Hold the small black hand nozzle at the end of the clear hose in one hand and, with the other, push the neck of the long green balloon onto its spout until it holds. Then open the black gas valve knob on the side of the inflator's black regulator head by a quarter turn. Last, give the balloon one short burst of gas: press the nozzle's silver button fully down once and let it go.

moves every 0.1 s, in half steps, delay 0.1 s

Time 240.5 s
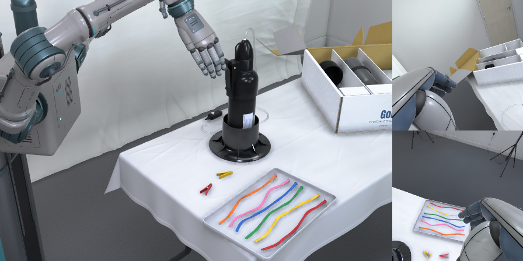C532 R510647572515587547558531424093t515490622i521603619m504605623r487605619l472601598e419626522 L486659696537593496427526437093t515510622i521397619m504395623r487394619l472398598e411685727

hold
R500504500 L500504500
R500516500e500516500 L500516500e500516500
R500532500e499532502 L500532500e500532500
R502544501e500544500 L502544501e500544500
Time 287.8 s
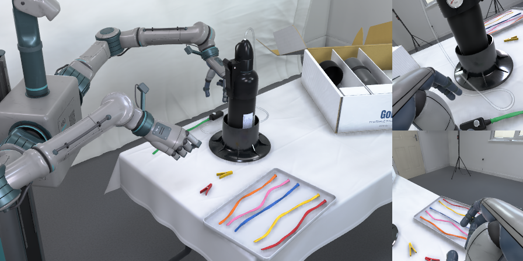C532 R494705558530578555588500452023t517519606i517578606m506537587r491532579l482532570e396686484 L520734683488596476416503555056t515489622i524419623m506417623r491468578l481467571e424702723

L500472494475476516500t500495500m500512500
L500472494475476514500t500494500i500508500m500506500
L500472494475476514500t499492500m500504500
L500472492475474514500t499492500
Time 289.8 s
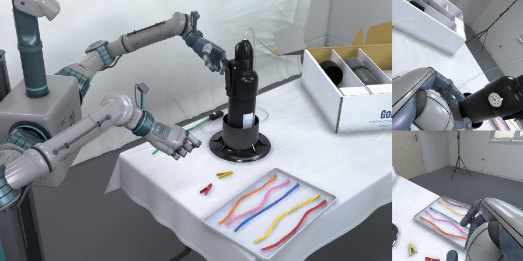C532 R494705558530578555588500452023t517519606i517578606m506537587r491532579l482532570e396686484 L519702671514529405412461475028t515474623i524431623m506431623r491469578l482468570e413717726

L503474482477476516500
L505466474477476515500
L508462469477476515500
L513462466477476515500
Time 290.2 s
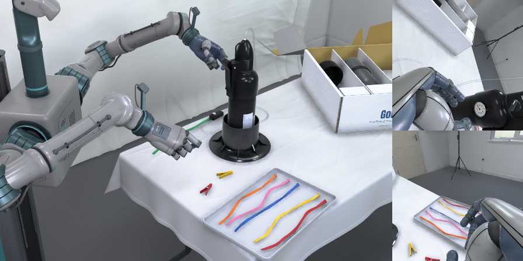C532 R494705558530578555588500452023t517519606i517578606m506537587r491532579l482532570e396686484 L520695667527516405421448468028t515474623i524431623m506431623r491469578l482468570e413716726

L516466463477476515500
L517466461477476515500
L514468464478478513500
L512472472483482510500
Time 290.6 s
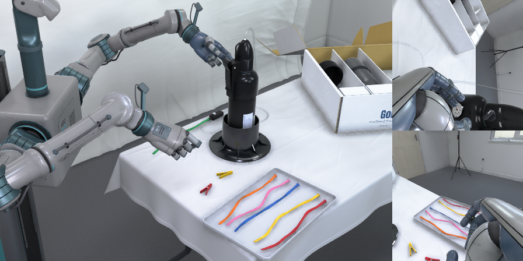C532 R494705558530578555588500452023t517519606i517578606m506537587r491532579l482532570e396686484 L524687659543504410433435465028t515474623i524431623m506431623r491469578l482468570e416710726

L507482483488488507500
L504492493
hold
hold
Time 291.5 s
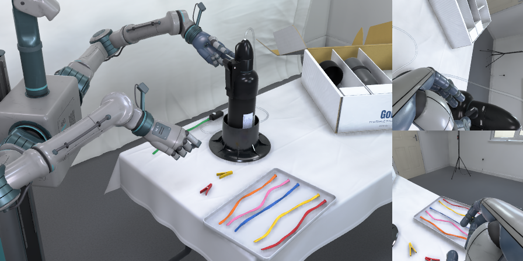C532 R494705558530578555588500452023t517519606i517578606m506537587r491532579l482532570e396686484 L528683653544492411434430473023t515470622i524432623m506433623r491469578l482468570e419705725

L514502479m500499500r500500501l500500502
L511502484496502499500t500498501i500505500m500505500
L507500489m500505500
L504500493i500505499
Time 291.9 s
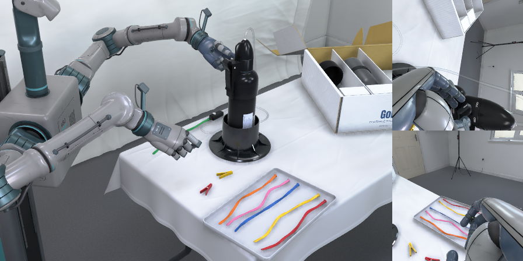C532 R494705558530578555588500452023t517519606i517578606m506537587r491532579l482532570e396686484 L531683649538484409429431483022t515471622i524434623m506433623r491469578l481468570e422702724

L504500495t500495500i500505499m500505500
Lt500495500m500505500
Li500502500m500505500
L498498499t500495500i500502500m500505500
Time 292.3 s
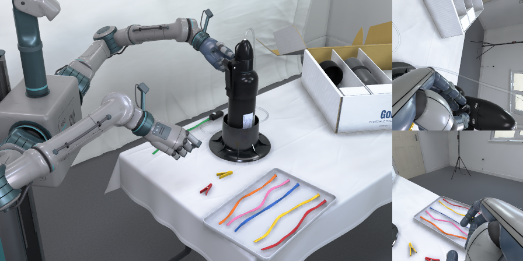C532 R494705558530578555588500452023t517519606i517578606m506537587r491532579l482532570e396686484 L532683648538484409430431483010t515465622i524439622m506440623r491469578l481468571e422701723

Lt500495500m500506500
Lt499499499i500504499m500501499
Li500505499
hold
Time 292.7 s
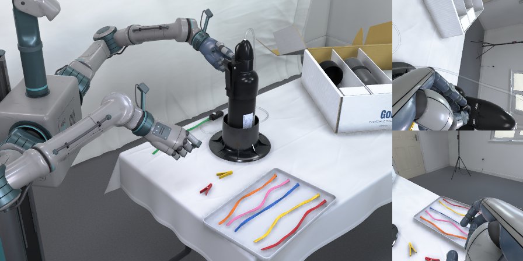C532 R494705558530578555588500452023t517519606i517578606m506537587r491532579l482532570e396686484 L532683648538484409430431483006t515462623i524442622m506441624r491469578l481468571e422701724

Lt500496499i499500500m500504499
Lt502488496i499503499m500508497r500501497l501500498
Lt502484494i498505499m500510497r500501496l502501496
Li499506498m500511496r500501496
Lm499511495r500501496l502500496
Lr500501496l502500496
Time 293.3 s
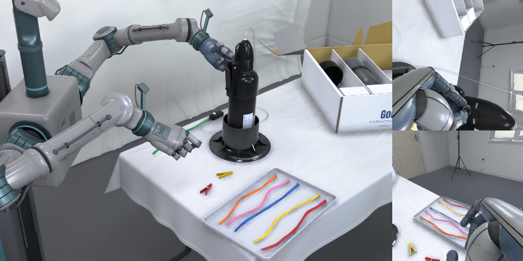C532 R494705558530578555588500452023t517519606i517578606m506537587r491532579l482532570e396686484 L532683648538484409430431483003t515460622i523443622m507440624r492470575l482469567e422701724

Lr500501496
L499496498r500501496l501501496
Lr500501496l501501496
hold
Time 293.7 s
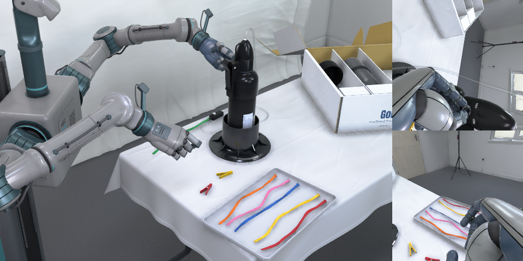C532 R494705558530578555588500452023t517519606i517578606m506537587r491532579l482532570e396686484 L532683648538484409430431483003t515460622i524443621m506441624r492471571l484469563e422701723

Lr500501496l500500497
Lr500501496
L500498500504500493500
L500496500512500478500r500500497l500499499
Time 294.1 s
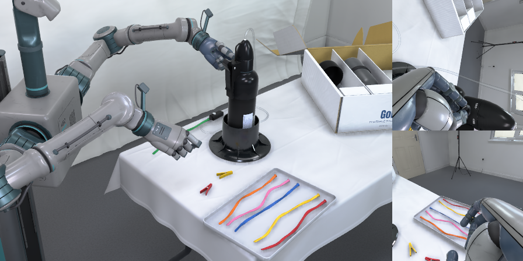C532 R495705558530578555588500452023t517519606i517578606m506537587r491532579l482532570e396686484 L532683648538485409429431482003t515460622i524443621m506441624r492472567l483470558e422701723

L499496498517500469500
L499496498517500467500t501487494
L498496499517500467500t501485494i498508498m500512495r500499498
L499496502520502466500t501487495i499506499m500511496l501500500
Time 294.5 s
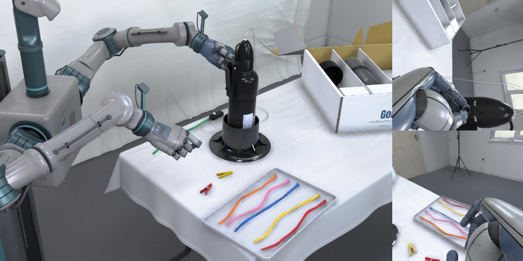C532 R495705558530578555588500452023t517519606i517578606m506537587r491532579l482532570e396686484 L532683647535489407415454474003t515460622i524443622m505441624r492472565l483469557e421704724

L498494499520502466500t501486494i499508498m500512495r500499498
L498494499518500465500t502483492i499508497m500513494
L498494499517500467500t501485493i499506498m500512494
L498494499517500467500t502483492i498507498m500513494
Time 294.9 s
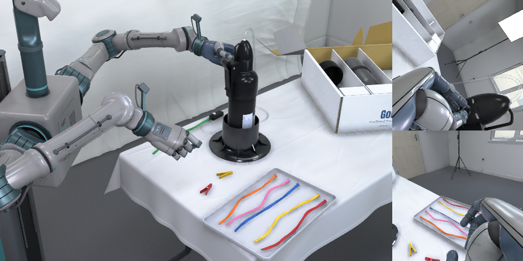C532 R495705558530578555588500452023t517519606i517578606m506537587r491532579l482532570e396686484 L532683647533495406408477470002t515460622i524444621m506441624r492471564l483469556e421705724

L498494499518500465500t502481491i498508497m500514493
L498494499517500467500
L496494499519500468500t503481491
L496494499519500468500i499506498
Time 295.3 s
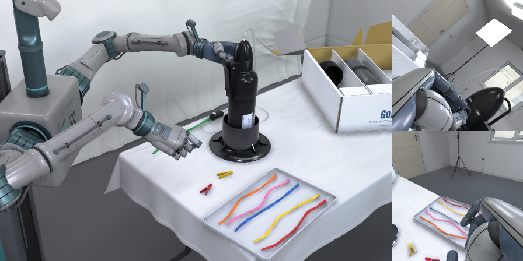C532 R495705558530578555588500452023t517519606i517578606m506537587r491532579l482532570e396686484 L532683648532501405405504468002t514460622i523445621m507441624r492471564l483469556e420706725

L496496499517500469500
L498496499513502475500
L499496498510502480500
L499496498512502480500
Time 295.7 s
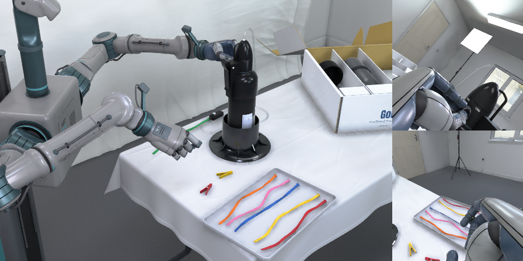C532 R495705558530578555588500452023t517519606i517578606m506537587r491532579l482532570e396686484 L532683648533506406408526470002t514461622i523446621m507441624r492471564l483469556e420707725

Re500500500 L497498497511502482500e504510499
L498498499509502484500
L496500499509500482500t505480491i499505499
L496502499512500480500
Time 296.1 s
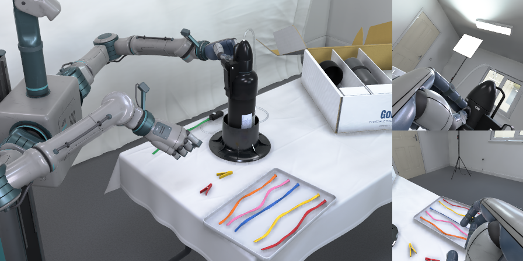C532 R495705558530578555588500452023t517519606i517578606m506537587r491532579l482532570e396686484 L532683648534509406412539472002t514460622i523445621m508441624r492471564l483469556e421708725

L499500498513502477500t504486495i499502500m498512495
L501500498514502473500i499503499
L498500499517502469500m498511495
L498498499519500468500t502485493i499506498
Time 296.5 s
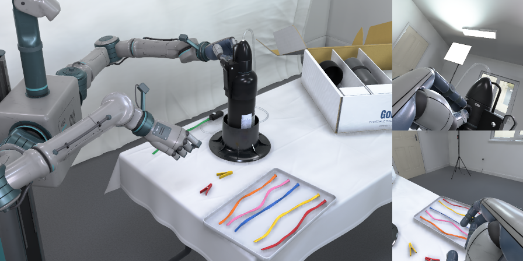C532 R494705558530578555588500452023t517519606i517578606m506537587r491532579l482532570e396686484 L532682647535513407421557478002t517460622i523443622m507442624r492471564l483469556e422710724

L499498498519500468500t501486494
L499498498519502468500t500487494m499505497
L498498499520500466500m500504498
L498498499519500468500
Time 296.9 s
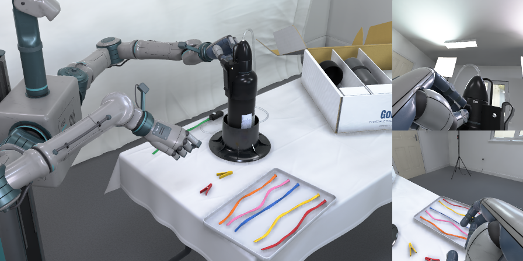C532 R494705558530578555588500452023t517519606i517578606m506537587r491532579l482532570e396686484 L531682647540518410439579489001t517460622i523443622m506446622r492471564l483469556e424712724

L499500498515500477500
L499500498
L500500500501500496500
Lt499486494i499508498
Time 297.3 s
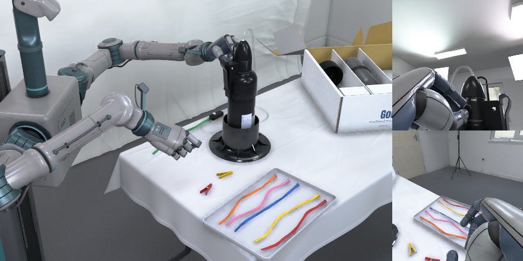C532 R494705558530578555588500452023t517519606i517578606m506537587r491532579l482532570e396686484 L531682647542519411448585494001t517460622i523442622m507445622r492471564l483469556e425712723

Lt499483493i499509498m499505498
Lt499482492i498510497
Lt499481491m499506498
Li498510497
L500502500
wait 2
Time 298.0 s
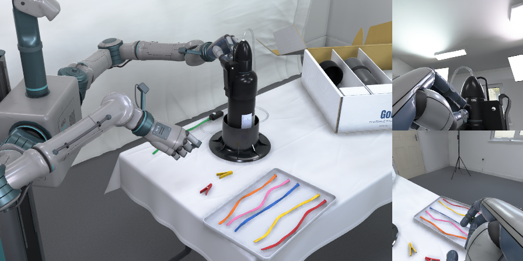C532 R494705558530578555588500452023t517519606i517578606m506537587r491532579l482532570e396686484 L531682648542519411448586494001t517460622i523443622m506446622r492471564l483469556e425712723

Lm500505497
L501502498t499491497i500505499m500502499
Lt500501500i500499500m500499500r500500499
Lt500503500i500498500m500498500r500500499
Lt500504500i500496501m500496500r499500500
Lt499512500i500489501m500488500r500500503l500501504
Li500488500m500487500l499500505
Lt499508500i500490500m500488501r499498509l499499510
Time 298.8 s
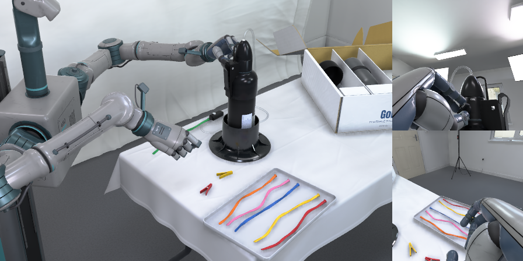C532 R494705558530578555588500452023t517519606i517578606m506537587r491532579l482532570e396686484 L531683648542519411448585494011t517465622i523437623m506441622r492471565l483469557e425712723

Lt499503500i500497500m500492501
Li500502499m500497500r499499505l500499503
Li501504499m500501500r500499503l500500504
Lm500503500r500499503l500499504
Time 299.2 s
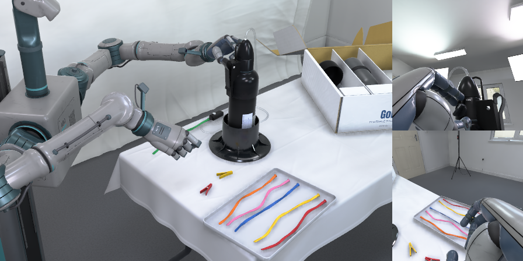C532 R494705558530578555588500452023t517519606i517578606m506537587r491532579l482532570e396686484 L531682648542519411449586494029t515473622i523429623m506429623r491470574l482469565e425712723

Li500504499
Re502500501 Lr500499502e498490499
Li500501500r500500501l500499502
Li500499501
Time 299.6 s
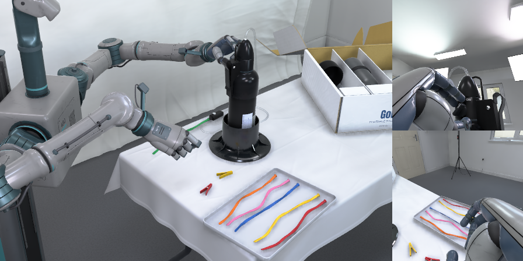C532 R494705558530578555588500452023t517519606i517578606m506537587r491532579l482532570e396686484 L531682648542519411449586494026t515473622i524433622m506431623r492468577l482468569e425711723

Re498500499 Le498490499
Li500499500
hold
Re498500499 Le500492500
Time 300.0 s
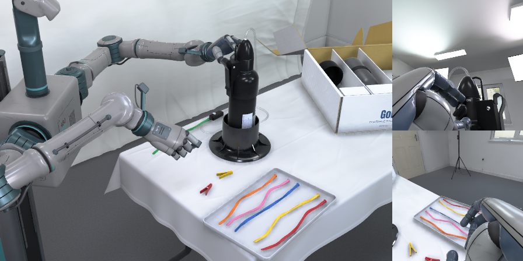C532 R494705558530578555588500452023t517519606i517578606m506537587r491532579l482532570e396686484 L531682648542519411449586494026t515473622i524432623m506431623r492469578l481467570e424710724

hold
L498498499502500501500
Re502500501 Le498490499
L500500500
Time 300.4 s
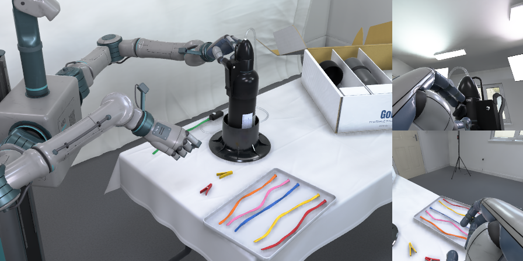C532 R494705558530578555588500452023t517519606i517578606m506537587r491532579l482532570e396686484 L531683648542520411448585494027t515473622i524432623m506431623r492469578l481467570e424708724

L496498505
L488502522
L480502536
L476506541499494504500
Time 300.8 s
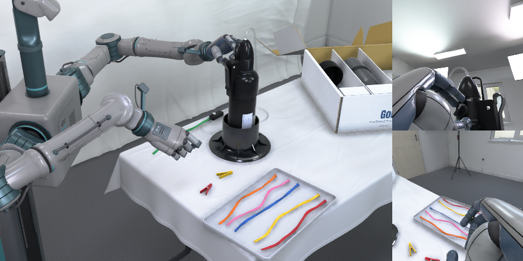C532 R494705558530578555588500452023t517519606i517578606m506537587r491532579l482532570e396686484 L530683649542520411448585494026t515473622i524432623m506431623r492469578l481467570e422708724

L477516537500486508500
L480524534499476512500
L481532530500470516500
L482536528501468519500
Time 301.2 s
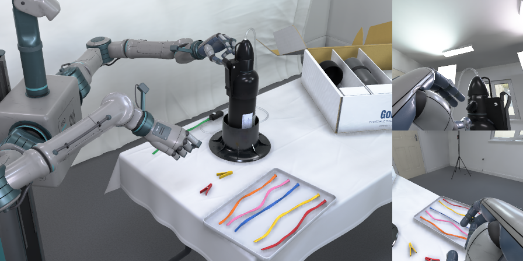C532 R494705558530578555588500452023t517519606i517578606m506537587r491532579l482532570e396686484 L526686658550521416444582488026t515473622i524432623m506431623r492469578l481467570e412713727

L481538530501468519500
L482536526499468518500
L485536525499468518500
L485536525499468518500
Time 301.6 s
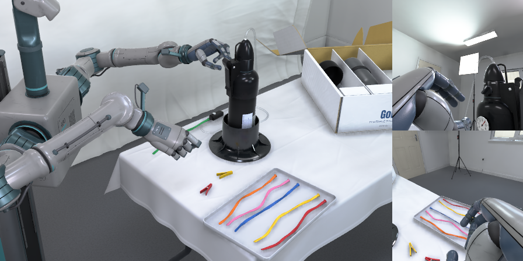C532 R494705558530578555588500452023t517519606i517578606m506537587r491532579l482532570e396686484 L522694665565529429438574473026t515473622i524432623m506431623r492469578l481467570e403726726

L484536527501468519500
L486534527500468516500
L487536525499468518500
L490536522499468518500
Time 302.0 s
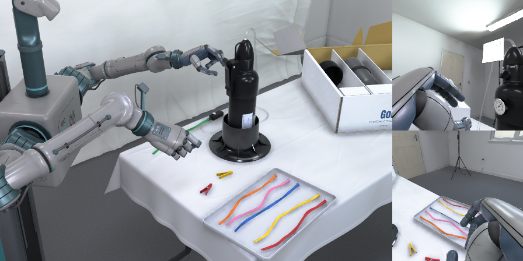C532 R494705558530578555588500452023t517519606i517578606m506537587r491532579l482532570e396686484 L519703671576538448437564455026t515473622i524432623m506431623r492469578l481467570e398738722

L491536518501466519500
L494534515499466518500
L497532512499468518500
L498534508499468518500
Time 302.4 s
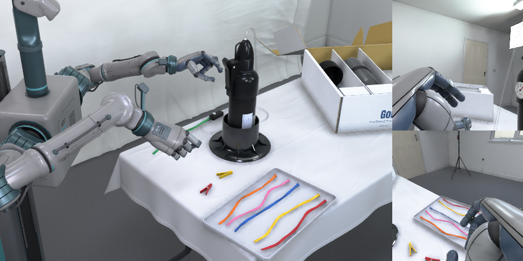C532 R494705558530578555588500452023t517519606i517578606m506537587r491532579l482532570e396686484 L517710675581548465441556442026t515473622i524432623m506431623r492469578l481467570e398737723

L498536506499468518500
L500536506500468521500
L501536504500468521500
L501536504501466519500
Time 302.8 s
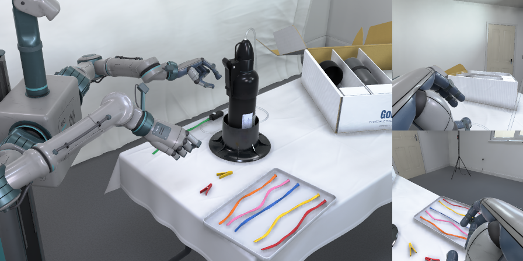C532 R494705558530578555588500452023t517519606i517578606m506537587r491532579l482532570e396686484 L517719678579560485451547426026t515473622i524432623m506431623r492469578l481467570e408723726

L503536505499466518500
L502536507499466520500
L503536505500468521500
L503536505500468521500
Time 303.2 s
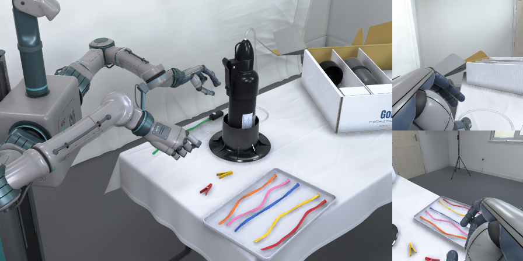C532 R494705558530578555588500452023t517519606i517578606m506537587r491532579l482532570e396686484 L517726680573568501463541417026t515473622i524432623m506431623r492469578l481467570e418711725

L501532504499470518500e556426472
L501516504499482510500
hold
hold
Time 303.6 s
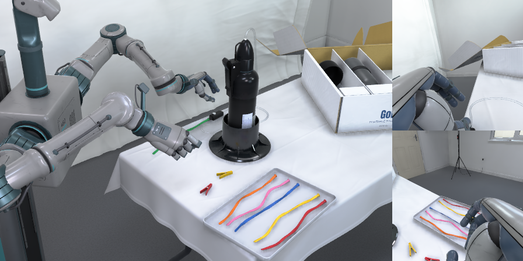C532 R494705558530578555588500452023t517519606i517578606m506537587r491532579l482532570e396686484 L517732681563576514476537410026t515473622i524432623m506431623r492469578l481467570e428698721

hold
L501500498t501499500i500498500
Lt520490499i501487500m501492502r500499503
Lt542472490i503457492m501473503r498488521l499497507
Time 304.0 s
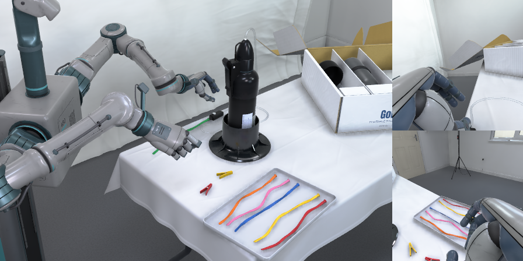C532 R494705558530578555588500452023t517519606i517578606m506537587r491532579l482532570e396686484 L517732681563576514475537410026t515473622i524432623m506431623r492469578l481467570e428697721

Lt549454475i503441480m500443493r492444540l490475529
Lt532443461i501448475m498435479r490407523l479436527
Lt502446459i500470480m498446471r491407497l480424508
Lt487464472i500488489r500442481l484439487
